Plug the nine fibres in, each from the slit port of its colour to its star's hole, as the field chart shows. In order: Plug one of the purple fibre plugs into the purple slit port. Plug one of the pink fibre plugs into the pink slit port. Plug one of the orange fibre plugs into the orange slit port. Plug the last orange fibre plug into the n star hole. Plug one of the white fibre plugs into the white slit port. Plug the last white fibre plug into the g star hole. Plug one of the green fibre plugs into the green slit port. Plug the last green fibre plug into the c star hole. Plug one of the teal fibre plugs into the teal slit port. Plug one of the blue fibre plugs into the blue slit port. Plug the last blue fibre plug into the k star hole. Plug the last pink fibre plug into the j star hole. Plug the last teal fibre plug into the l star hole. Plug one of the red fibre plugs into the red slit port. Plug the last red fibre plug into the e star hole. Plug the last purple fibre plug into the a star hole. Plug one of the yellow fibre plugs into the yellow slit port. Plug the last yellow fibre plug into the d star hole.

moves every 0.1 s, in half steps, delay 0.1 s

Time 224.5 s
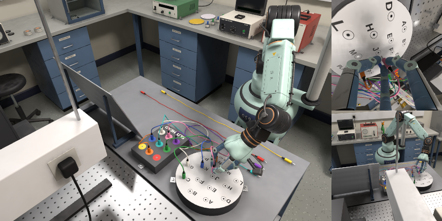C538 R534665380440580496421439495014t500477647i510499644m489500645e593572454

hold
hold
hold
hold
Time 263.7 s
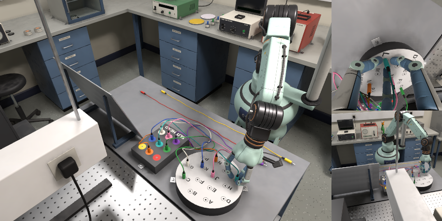C538 R552672375478597486418474449020t500481648i515509646m485509647e591572455

R497482500t500490498
R500454503t500491497
R497424517504496499500t500497498
R487412537512490499500t500503500
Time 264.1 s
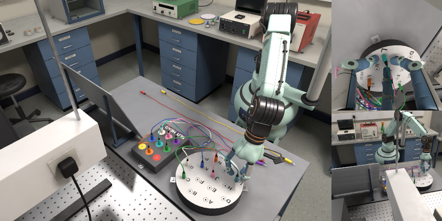C538 R552663376478597487418475448026t500472645i515509646m486509647e592568459

R469430567518482497500t500505501
R454456593525474497500
R444482607529470496500
R441498609532468497500
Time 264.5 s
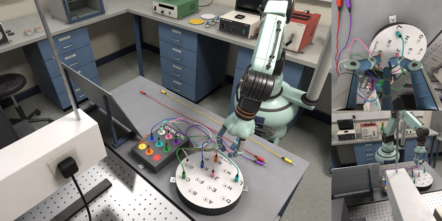C538 R543652394481598499429486431022t500476646i515509646m486509647e591563468

R439506613534466495500
R440508612535466497500
R442510611536466496500
R441510609536464496500
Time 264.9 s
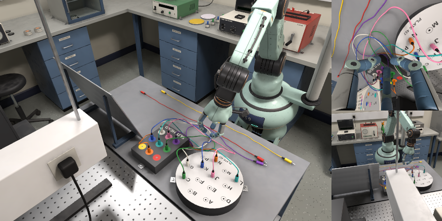C538 R531654419482597519448507415022t500477646i515509646m486509647e588561473

R438512612538462497500
R438514612539462496500
R438518609539462496500
R435520608539462496500
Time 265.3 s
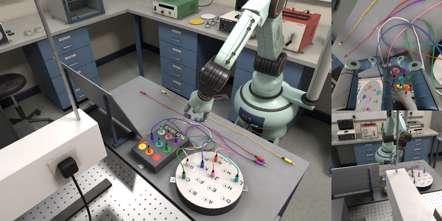C538 R517656443477589538474532409022t500477646i515509646m486509647e584561476

R434522607538462497500
R433524605538462497500
R435524604538462497500
R431524606538462497500
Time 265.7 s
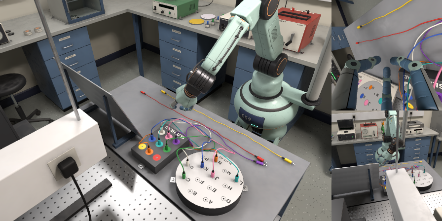C538 R503661466466578553500557418022t500477646i515509646m486509647e579563478

R433524605535464497500
R435526604535464497500
R432528608535464497500
R432528608533466498500
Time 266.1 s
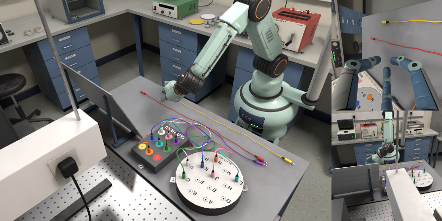C538 R488665489453564561521575437022t500477646i515509646m486509647e572566481

R435532604530468498500
R441536592528470497500
R449538574522476499500
R458540558517482500500
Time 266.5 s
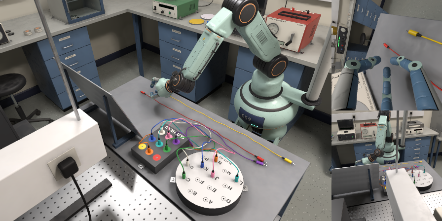C538 R474672509442553562533585459022t500477646i515509646m486509647e562571485

R469538539510488500500
R480534524504494499500
R489522513
hold
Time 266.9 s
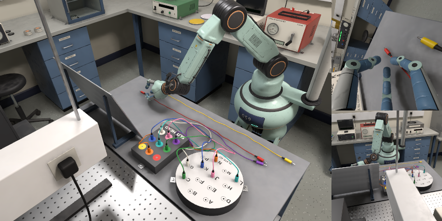C538 R469678515439550561536587465022t500477646i515509646m486509647e556576487

hold
hold
R488500514
R477502529
R471506538500498500500
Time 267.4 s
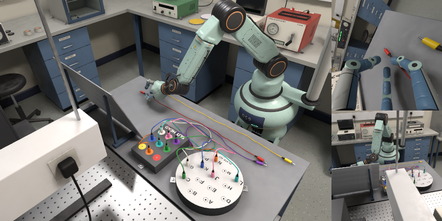C538 R468678517439550561536587465022t500477646i515509646m486509647e554577488

R471510538
R478518531
R486524518
R491524509
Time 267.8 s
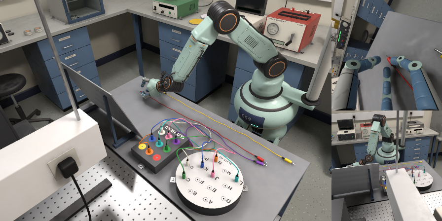C538 R462681524438550561536587465022t500477646i515509646m486509647e550580491

R498520504
R500510500
Ri500502501m499503501
Ri500504501m499506501
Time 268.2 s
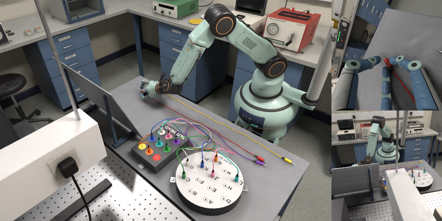C538 R461684525438550561536587465021t500477646i515507646m486506646e549581491

Ri500506502m498509502
Ri490499500m510500499
Ri484494492m517494491
Ri486494492
Ri489498493m512497492
Ri489501495m511500495
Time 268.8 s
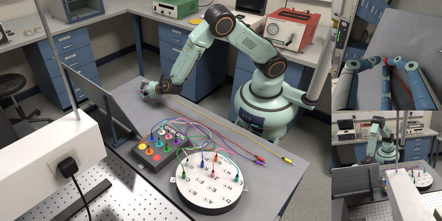C538 R461685525438550561536587465015t500477646i512503645m490502644e549582491

Rm510501496
hold
hold
hold
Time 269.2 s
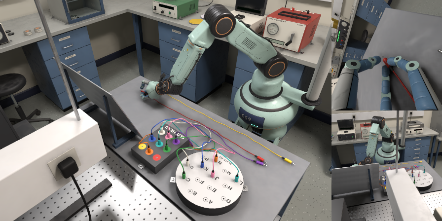C538 R461685525438550561536587465015t500477646i511504645m489503644e549582491

hold
Ri484494490m516494490
Rm516495490
hold
Ri484498492m515498492
hold
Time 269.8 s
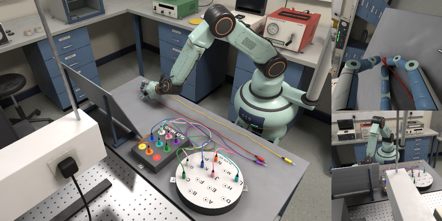C538 R461685525438550561536587465014t500477646i512501644m490500643e549582491

hold
hold
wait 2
R503484498
R509466491
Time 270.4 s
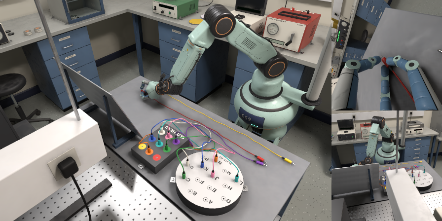C538 R462684525438550561536587465014t500477646i512501644m490500643e549581491

R513448481492502496500
R517434468484504492500
R519428442475508486500
R521434413467512482500
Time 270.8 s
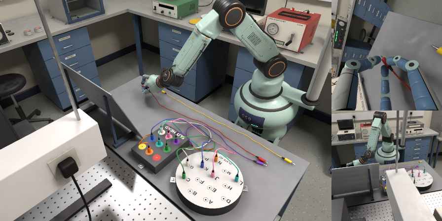C538 R466671517443560557539580455014t500477646i511501644m490500643e560571491

R518446391460512479500
R516460385458512476500
R514470379457512474500
R514474376454514474500
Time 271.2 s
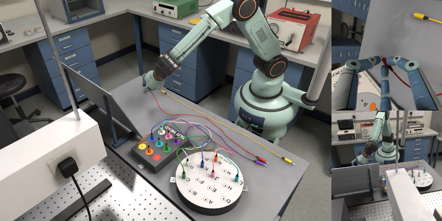C538 R470662492459582540545556431014t500477646i511501644m490500643e567566489

R513476382453514472500
R513476382451514474500
R513476377448514473500
R513478382451514474500
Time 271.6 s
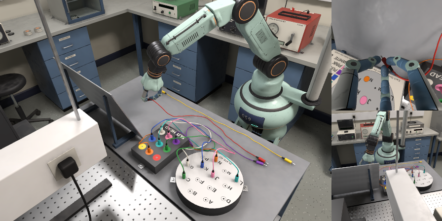C538 R474657466479597511544519412014t500477646i511501644m490500643e564569486

R514478383451514474500
R515478381450514472500
R514480383453512472500
R513482382454512474500
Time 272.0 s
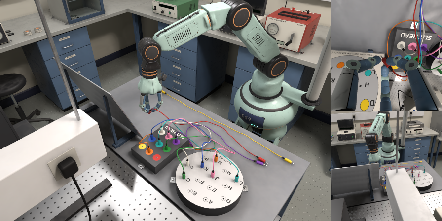C538 R477652439497598478536481409014t500477646i511501644m490500643e559574484

R514490379455514476500
R516504382456512477500
R515528398463510480500
R513548416467510482500
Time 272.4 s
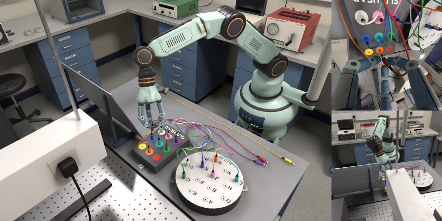C538 R481652414509586450523450417014t500477646i511501644m490500643e553582479

R509556444479508488500
R505556469488504494500
R504548482
R503534488
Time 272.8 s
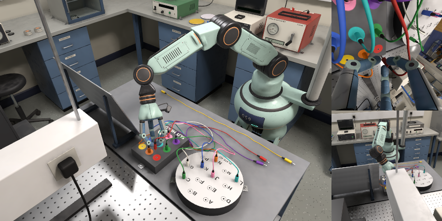C538 R482663405512580441517440422014t500477646i511501644m490500643e550587476

R503520493
hold
hold
hold
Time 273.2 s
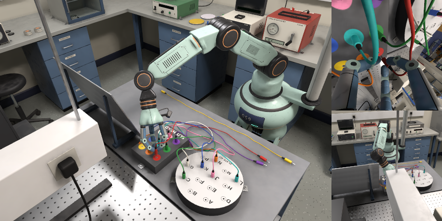C538 R483665404512580441517440422014t500477646i511501644m490500643e550588476

hold
hold
hold
hold
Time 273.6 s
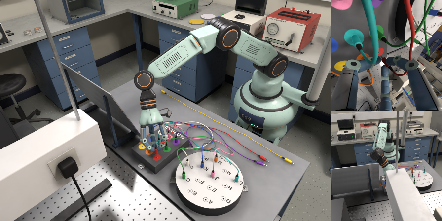C538 R483665404512580441517440422014t500477646i511501644m490500643e550588476

hold
R502506506498500497500
R503512510494500495500
R502512506
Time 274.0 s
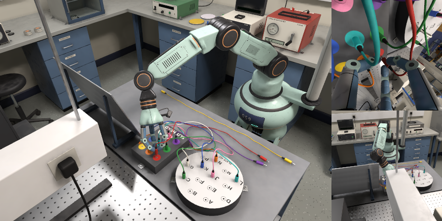C538 R483666405514578439515438423014t500477646i511501644m490500643e549589476

R500508500499500498500
R499506496
R498506494
R498506494
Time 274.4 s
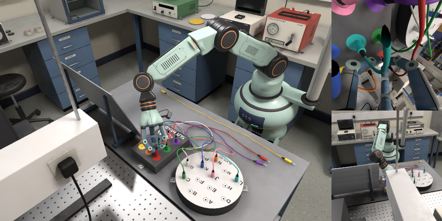C538 R483668404514578439515437423014t500477646i511501644m490500643e548590476

R498506497
R500508500
R501510502
R502510503
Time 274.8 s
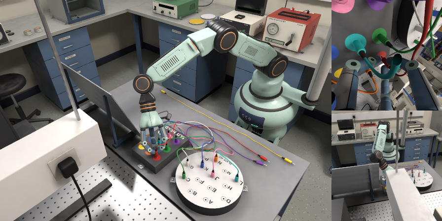C538 R483669404514578439515437424014t500477646i511501644m490500643e548591476

R501512502
R500510500
R500506500
hold
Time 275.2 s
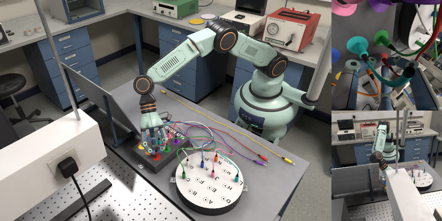C538 R483670405514578439515437424014t500477646i511501644m490501643e548591476

hold
hold
hold
hold
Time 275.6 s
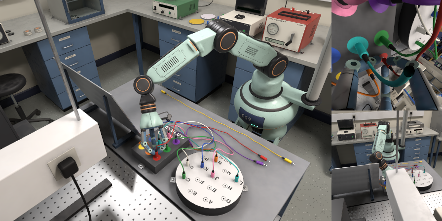C538 R483670405514578439515437424014t500477646i511501644m490501643e548591476

Ri488499495m511499495
Ri507504499m493504499
hold
Ri507504499m493504499
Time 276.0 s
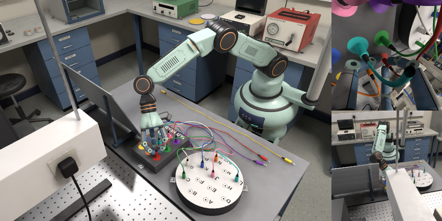C538 R483671405514578439515437423018t500477646i515504643m487503642e548591476

Rt500500501i507504498m493504498
Ri507504500m492504500
Rt500501502i505502501m494503501
Ri502501502m497502502
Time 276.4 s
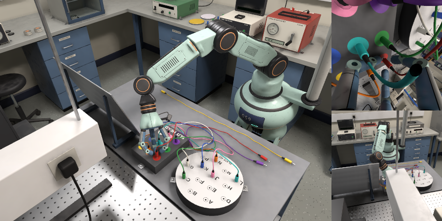C538 R483671405514578439515437423029t500478647i522508642m478507641e548591476

Rt500499501
Rt500497500
Rt500495500
Rt500494500
Rt500493500
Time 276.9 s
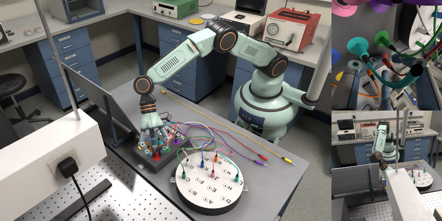C538 R483671404514578439515437423030t500478646i522508644m478508643e548591476

Rt500493500
Rt500494501
Rt500496502
Rt500499503
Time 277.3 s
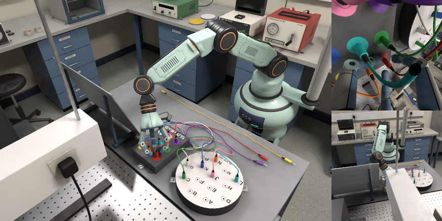C538 R483671404514578439515437424032t500475645i522508644m478508643e548591476

R500502497511500502500t500502501i499504503m500505504
R504500492533500508500
R505498486548498512500i498503502m501503503
R505494486554498513500m503499501
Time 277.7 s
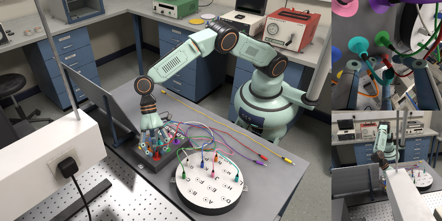C538 R483671404511587452517450415032t500478646i521511646m477513646e550591471

R501496492545500512500t500502499i498499499m502499499
R499496496t500506498i494497497m506497497
Rt500501500i498499500m502499500
R500500500t500503499i496498499m505497499
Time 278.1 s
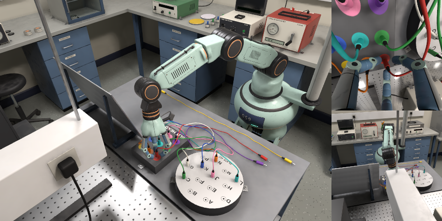C538 R483670403506596474520474406024t500481645i517509645m481511645e551595466

Rt500496502i503502503m499501502
Rt500497501i504503502
hold
Ri503503501
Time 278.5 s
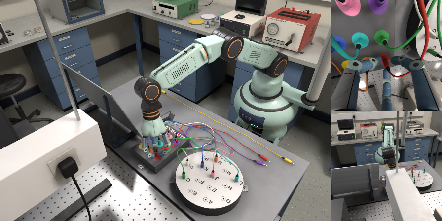C538 R484670403506597474520474406027t500478646i519511647m482511646e551595466

Ri502502501m499500500
hold
hold
Ri501500500
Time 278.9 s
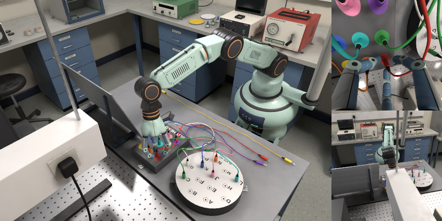C538 R484670403506597474520474406030t500478646i521512647m481511647e551595466

hold
Rt500505500i495496499m504498500
Ri494497499
R498498501t500505500i494497499m504498500
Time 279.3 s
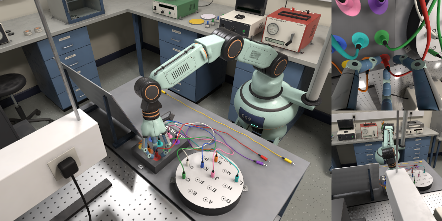C538 R484670403506597474520474406026t500480647i519511647m482510647e551595466

Rt500505500i495497500m504497500
Rt500505500i496498500m504497500
Rt500505500i496498500m504497500
Rt500505500i495497500m505497500
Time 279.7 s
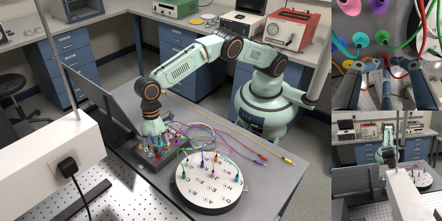C538 R483670403506597474520474406013t500486647i513507647m487507647e551595466

Rt500505500m505498500
Rt500501499i499499499m502499499
Rt500512494i485491491m516491491
Rt500522486i473484479m528484479
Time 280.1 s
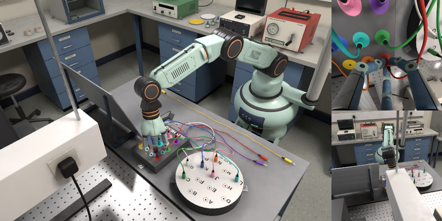C538 R483670403506597474520474406009t500488647i511506647m488507648e551595466

Rt500528481i466481471m534480470
Rt500527482m533481471
Ri467482472
hold
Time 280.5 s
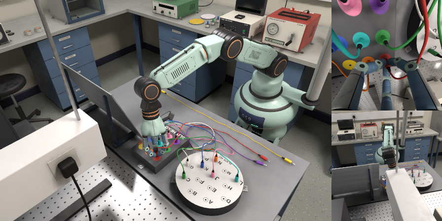C538 R483670403506597475520474405005t500491646i510505646m490505647e551595466

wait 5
R500502500
R502506499
R502512499
R502518499
R500522500
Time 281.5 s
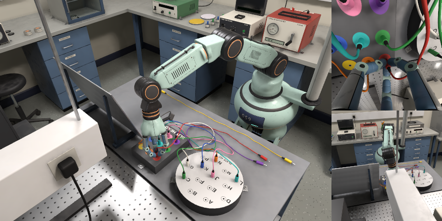C538 R483671403505596474520474406005t500491645i510505646m490506647e551595466

R502524499
R500524497502500499500
R500518497
hold
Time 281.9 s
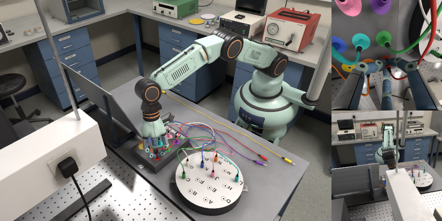C538 R483672404505597474520474406005t500491645i510506646m490506646e551595466

R500512497
R500508497
hold
hold
Rt500507494i486492490m514492490
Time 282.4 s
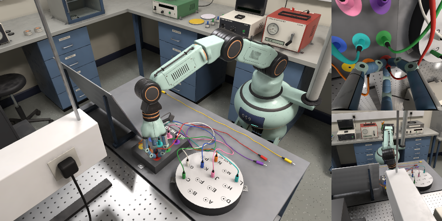C538 R483672404505597475520474406005t500491645i510505646m490506646e551595466

Rt500491498i507504500m493504500
hold
Rt500491497i507505499m493505499
Rt500490500i506504500m495504500
Rt500494503i501501501m500501501
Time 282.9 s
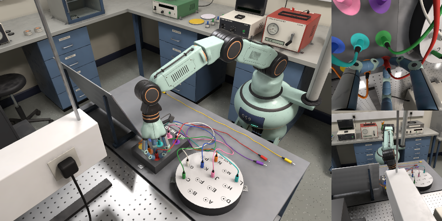C538 R483673403506597475520474405021t500482642i516509645m484509645e551596466

Rt500497504i499500502m502499501
Rt500499505
Rt500499505
Rt500499505
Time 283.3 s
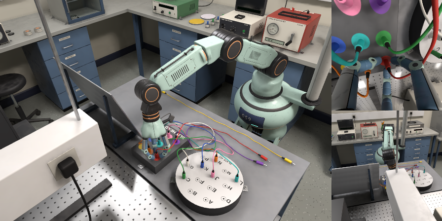C538 R483672403505597475520474405022t500479646i516509647m484509646e551595466

Rt500497504
Rt500495502
R500506497t500493499
R502488499t500491497
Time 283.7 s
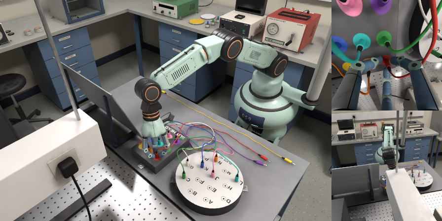C538 R483672404505597475520475405021t500480649i515509647m485509646e551595466

R501462502t500491497
R509432509502508496500t500498497
R519416513505516489500t500503500
R541432520510526480500t500505501
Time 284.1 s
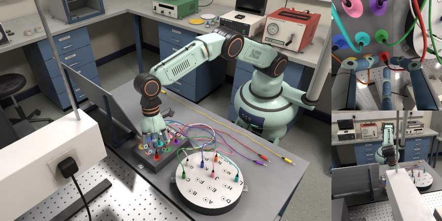C538 R485662405507597476515475404026t500472645i515509647m485509646e553591467

R558452525514538472500
R567472528517544468500
R569488527515542467500t500501500
R569498527515542467500
